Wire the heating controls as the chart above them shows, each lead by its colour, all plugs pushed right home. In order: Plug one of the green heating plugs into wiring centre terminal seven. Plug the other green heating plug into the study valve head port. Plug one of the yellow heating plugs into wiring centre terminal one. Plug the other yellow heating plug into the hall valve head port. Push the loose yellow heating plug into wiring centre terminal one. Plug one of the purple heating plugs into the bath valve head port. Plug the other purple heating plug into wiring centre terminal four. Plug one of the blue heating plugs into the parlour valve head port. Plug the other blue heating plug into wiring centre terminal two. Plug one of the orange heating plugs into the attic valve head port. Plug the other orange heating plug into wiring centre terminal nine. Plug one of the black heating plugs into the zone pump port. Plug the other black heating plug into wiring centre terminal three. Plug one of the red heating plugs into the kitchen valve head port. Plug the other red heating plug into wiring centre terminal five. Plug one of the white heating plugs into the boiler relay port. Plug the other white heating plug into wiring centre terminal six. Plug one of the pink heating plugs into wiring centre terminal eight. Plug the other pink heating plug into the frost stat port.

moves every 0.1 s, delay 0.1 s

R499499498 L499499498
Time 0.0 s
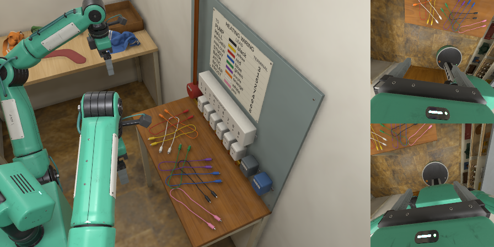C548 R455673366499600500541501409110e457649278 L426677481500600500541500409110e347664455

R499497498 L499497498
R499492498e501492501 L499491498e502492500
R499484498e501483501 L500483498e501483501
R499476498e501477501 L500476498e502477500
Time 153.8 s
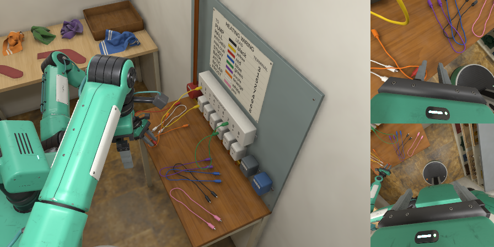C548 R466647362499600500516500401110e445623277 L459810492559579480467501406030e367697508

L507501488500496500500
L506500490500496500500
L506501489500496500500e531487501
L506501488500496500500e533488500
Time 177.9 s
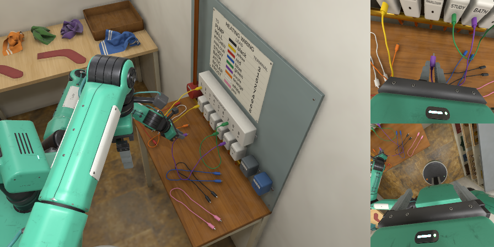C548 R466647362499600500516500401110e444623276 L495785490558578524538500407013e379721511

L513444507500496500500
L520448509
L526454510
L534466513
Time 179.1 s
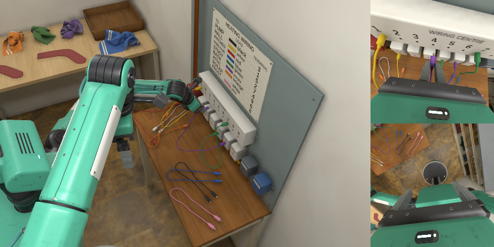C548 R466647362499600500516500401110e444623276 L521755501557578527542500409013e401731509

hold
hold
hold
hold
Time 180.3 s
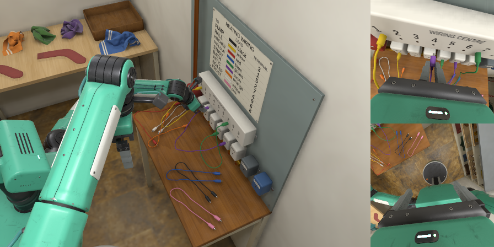C548 R466647362499600500516500401110e444623276 L521755502556579526542500409013e403731509

L510497505499500503500
L509497504
L508497503
L508498503
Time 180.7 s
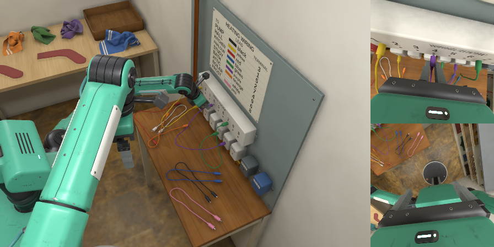C548 R466647362499600500516500401110e444623276 L526754505551583523542500409013e409732507

L510498504
L509500504502500496500
L507501503503500494500
L505501502
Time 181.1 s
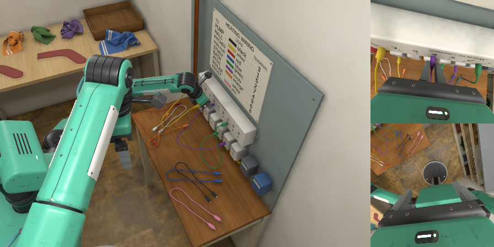C548 R466647362499600500516500401110e445623277 L528755506551583523541500409013e411733507

hold
L505500502
hold
L504500502
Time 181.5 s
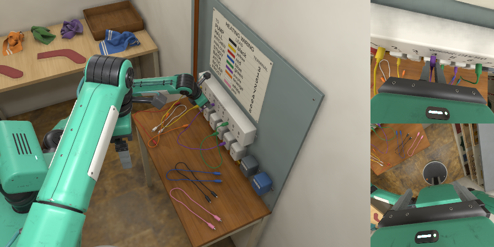C548 R466647362499600500516500401110e445623277 L528755506553582524541500409013e411733507

L501500500500500500500
L498499499499500503500
L497499498499500503500
hold
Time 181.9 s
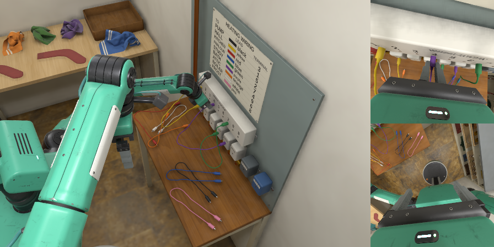C548 R466647362499600500516500401110e445623277 L528754506551583523541500409013e411733507

hold
L499499499
L500499499499500501517
hold
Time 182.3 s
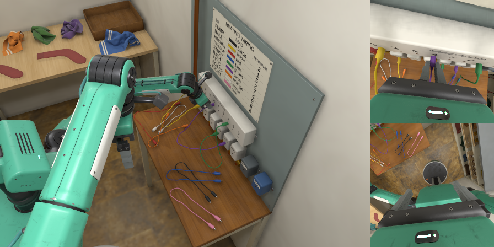C548 R466647362499600500516500401110e444623276 L528754506550583523541500409013e411733507

hold
hold
hold
hold
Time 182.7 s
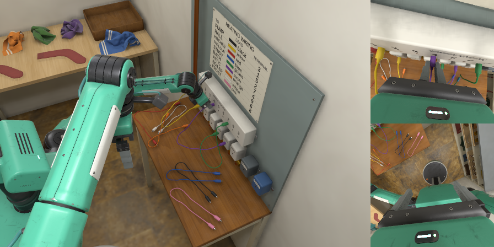C548 R466647362499600500516500401110e444623276 L528754506550584522541500409020e412733506

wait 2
L499498499
L497497498
L486491492
L473485485501500499500
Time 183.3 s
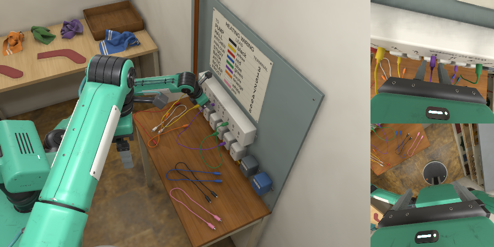C548 R466647362499600500516500401110e444623276 L527754506550584522541500409030e412733507

L463484476501500498500
L459487469501500498500
L458492464501500497500
L458496462501500497500
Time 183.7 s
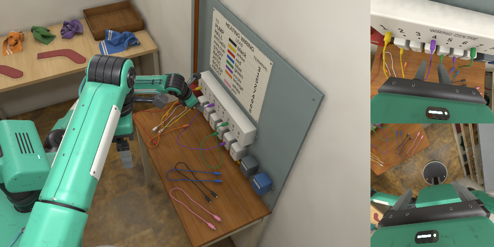C548 R466647362499600500516500401110e444623276 L514749497551582524541500409030e400729510

L460501460501500497500
L463506457501501497500
L469516456501503498500
L476525456501504498500
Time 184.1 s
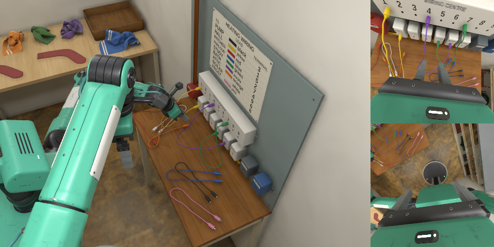C548 R466647362499600500516500401110e444623276 L496750479556579525541500409030e386722511

L484533457500504499500
L491538459499504500500e512515499
L495541461499505503500e519521498
L496541462498506505500
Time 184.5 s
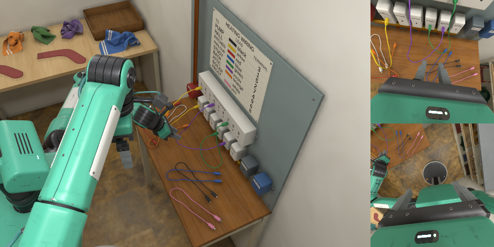C548 R466647362499600500516500401110e444623277 L490765462558579522535500406030e390728511

L496542462498505505500
L497543464499505503500
L500545469500506501500
L504549475501507499500
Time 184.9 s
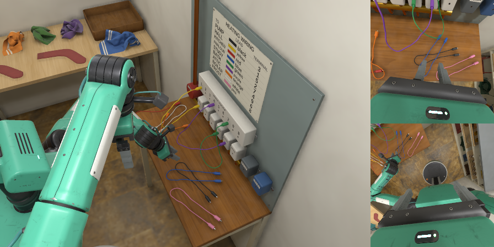C548 R466647362499600500516500401110e444623277 L490783448555582516528500404030e399741507

L508551484501507497500
L512550492500507497500e503519493
L516545501500507497500
L521538506501507496500
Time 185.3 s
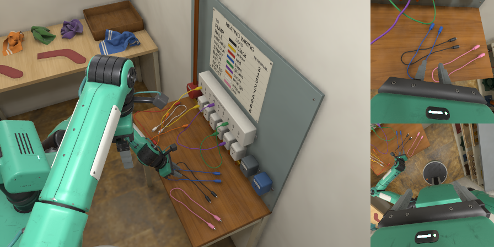C548 R466647362499600500516500401110e444623277 L494805442559580511518500402030e400750504

L529529511501506497500
L538520514500504499500
L542509517500503500500
L543501517
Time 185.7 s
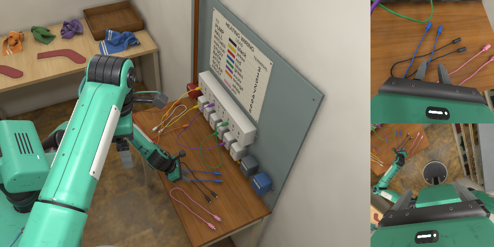C548 R466647362499600500516500401110e444623277 L505816446561579507511500401030e403754502

L542497517500501499500e524501494
L541497516500501500500
L538496515500501500500
L533496512
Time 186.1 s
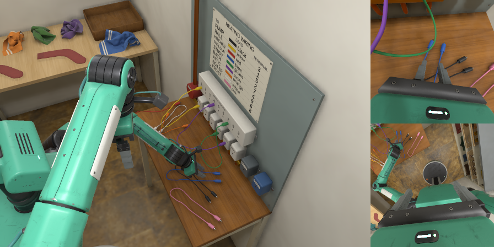C548 R466647362499600500516500401110e444623277 L525816455561579506509500400030e415755498

L519498507500501499500
L507498502
L499498500500500500500
L498498499
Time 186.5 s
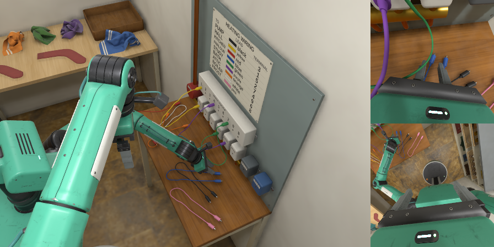C548 R466647362499600500516500401110e444623277 L533816457562578505508500400030e418756497

hold
hold
L507506499500502500500
L513513500500505500500
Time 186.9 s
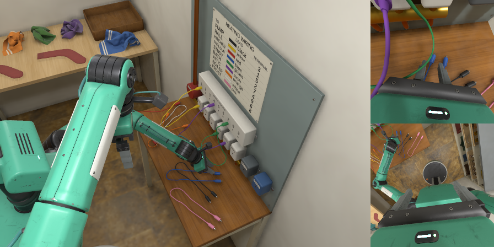C548 R466647362499600500516500401110e444623277 L533816457562578505508500400030e418756497

L513516501
L509515500500503500500
L505514499
L503512499
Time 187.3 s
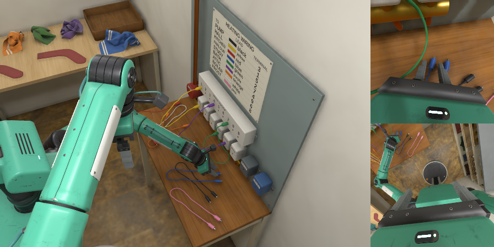C548 R466647362499600500516500401110e444623277 L537822458562579501503500400030e421758495

hold
hold
L499501500501500500470
hold
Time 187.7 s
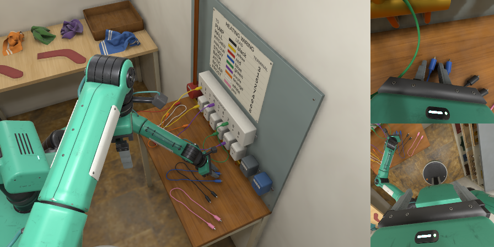C548 R466647362499600500516500401110e444623277 L538825458562578501502500400030e422760494

L499502500
hold
hold
hold
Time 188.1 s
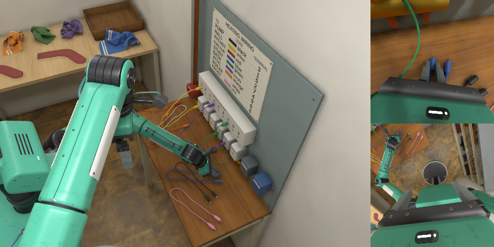C548 R466647362499600500516500401110e444623277 L538825457562578501502500400013e422760493

hold
hold
L491488500500498500500
L480476499500497500500
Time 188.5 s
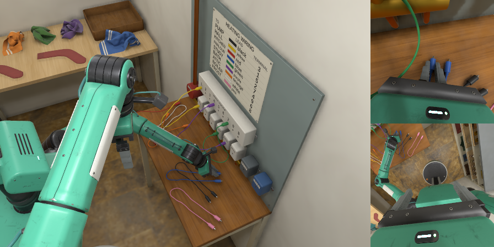C548 R466647362499600500516500401110e444623277 L538825457562578501502500400013e421759494

L467472495500495499500e479485515
L456477491500494500500
L449483488500494500500
L447486488500493500500
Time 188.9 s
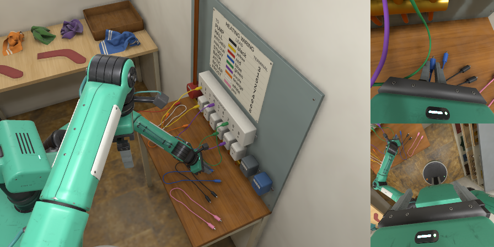C548 R466647362499600500516500401110e444623277 L526816456562578505508500400013e413755499

L447488490500493500500
L448486493500493500500
L450482503500492500500
L453478514500491500500
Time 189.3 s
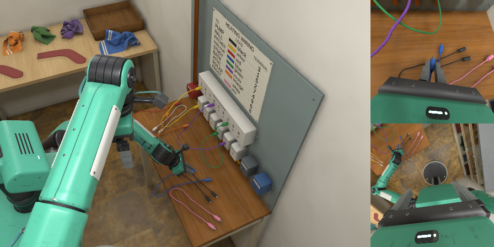C548 R466647362499600500516500401110e444623277 L504811452562578511518500402013e400750504

L460475526500491500500
L468473533500492500500
L472473537500492501500
L475472540501492500500
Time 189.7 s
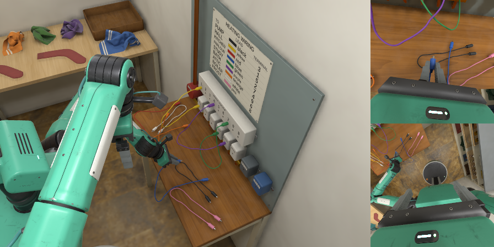C548 R466647362499600500516500401110e444623277 L488801462560578518530499405013e386735509

L482473542501493500500
L494476541500494500500
L512484537500495500500
L528492529
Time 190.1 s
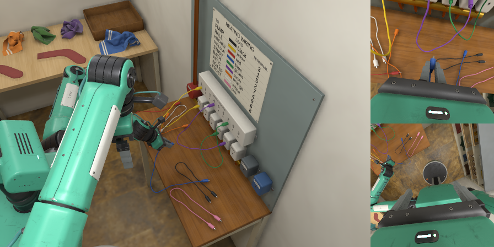C548 R466647362499600500516500401110e444623276 L481790481557578525540500408013e374716511

L537498523
L539500520
L540500518
L540500518e527525498
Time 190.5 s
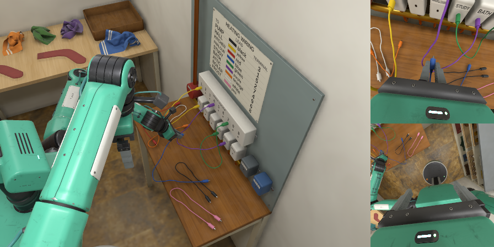C548 R466647362499600500516500401110e445623277 L495790490557578526541500409013e380724511

L540500518e529522497
L540500518
L536500517
L531499514500500500500
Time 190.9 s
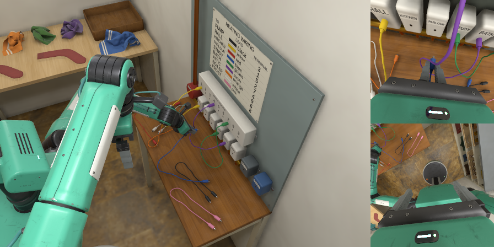C548 R466647362499600500516500401110e444623276 L512790498557578526541500409013e392734510

L518498508
L506498502
hold
hold
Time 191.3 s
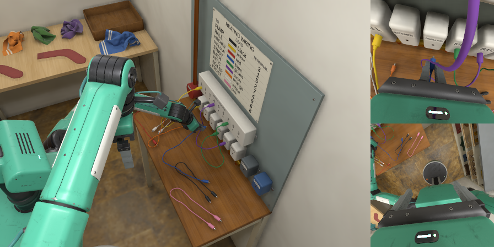C548 R466647362499600500516500401110e444623276 L521790503557578526541500409013e399738508

hold
hold
L504498504
L509496508
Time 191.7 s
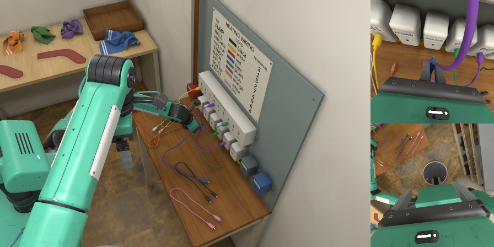C548 R466647362499600500516500401110e444623276 L521791503557578526541500409013e399738508

L511496509
L511497507
L509497505
L508497503
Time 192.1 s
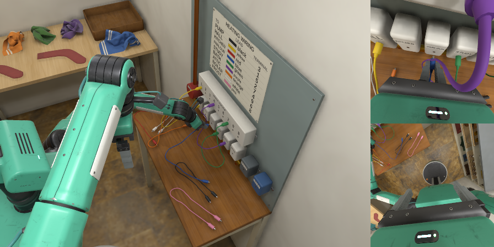C548 R466647362499600500516500401110e444623276 L525790506557578526541500409013e402740507

L507498503
L507499503
L508499504
L510499504
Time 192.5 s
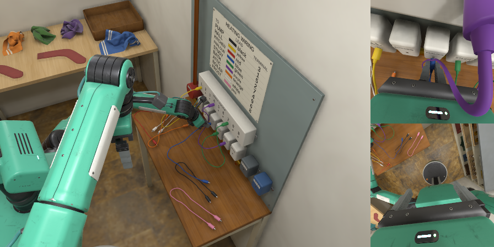C548 R465647361499600500516501401110e444623277 L528789508557578526541500409013e405741506

L509501504502499497500
L506502503503499495500
L505502503502500495500
hold
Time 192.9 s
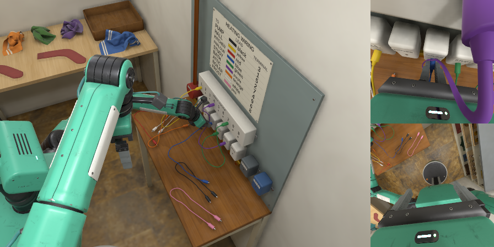C548 R465647361499600500516501401110e445623277 L529790508559576527542500409013e405742506

hold
L505501502
L501500501500500501500
L498499499499500503500
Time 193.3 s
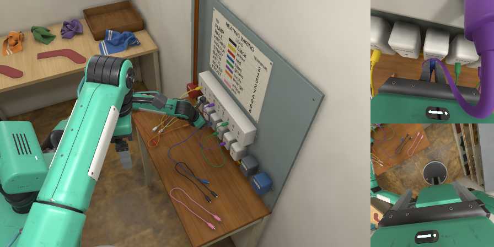C548 R466647362499600500516500401110e445623277 L529790508559576527542500409013e405742506

L497499498499500503500
hold
hold
hold
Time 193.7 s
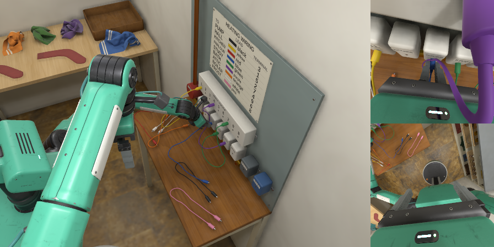C548 R467647362499600500516500401110e444623277 L529790508557578526542500409013e405741506

hold
hold
L499499499
L500499500500500501517
hold
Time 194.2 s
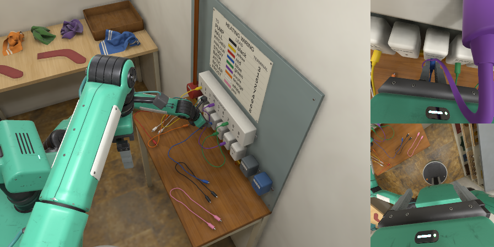C548 R466647362499600500516500401110e444623276 L529790508557577526542500409013e405741506

hold
hold
hold
hold
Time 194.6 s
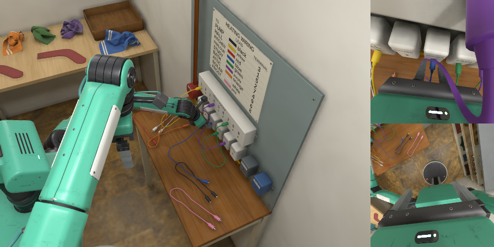C548 R466647362499600500516500401110e444623276 L529790509557578526542500409030e405741506

hold
hold
L486491492
L471484486
L458482481500501500500
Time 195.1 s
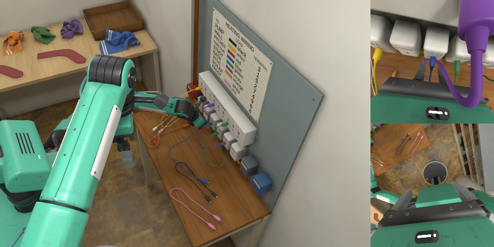C548 R466647362499600500516500401110e444623276 L524787506557578526541500409030e401738508

L452486477499502500500
L449489474499503500500
L448492473500503501500
L449493473500504501500
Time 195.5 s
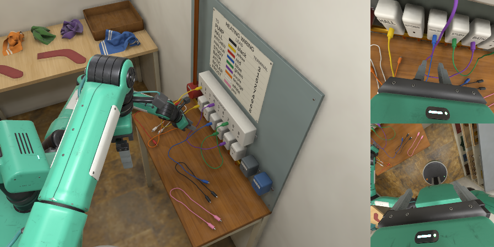C548 R466647362499600500516500401110e444623276 L503782496558578524538500408030e384726511

L451494470500505501500
L459498463500509500500
L469504455500513500500
L485509450499517501500
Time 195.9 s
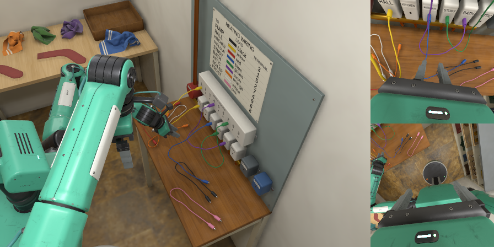C548 R466647362499600500516500401110e444623276 L488781484560578519529501404030e374715511

L498514448499519501500
L508518449500520500500
L511522452500520500500
L516529459500519500500e528534498
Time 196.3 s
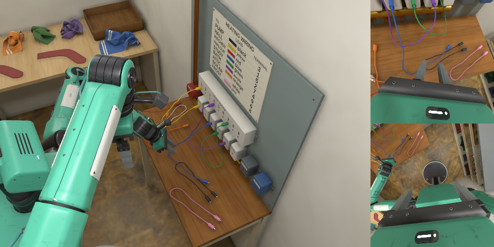C548 R466647362499600500516500401110e445623277 L488789461562578500499500400030e380724511

L522534467500517500500e530537496
L527539477500515500500
L530542484500513500500
L535537490500511500500
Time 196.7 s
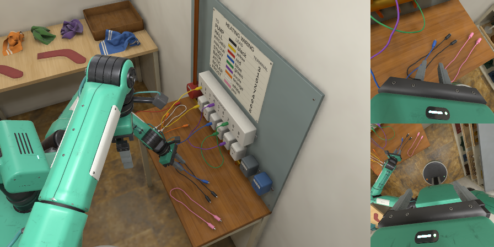C548 R466647362499600500516500401110e444623276 L499805450561578486477500403030e392739508

L538530492500508500500
L538520495500506500500
L533513497500504500500
L520505498
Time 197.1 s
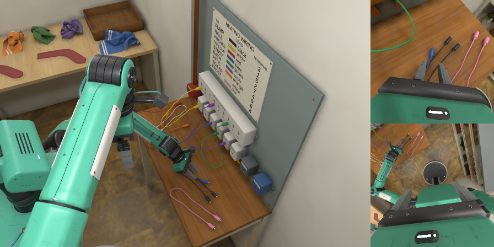C548 R466647362499600500516500401110e444623276 L515816448559578480467500406030e405750503

L506501499
hold
hold
hold
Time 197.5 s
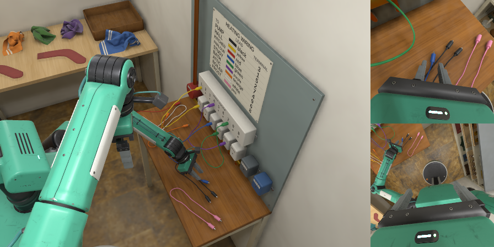C548 R466647362499600500516500401110e444623276 L517816448559578480467500406030e406751503

hold
L508505496500502500490
L515511493500504500500
L516515492500504500500
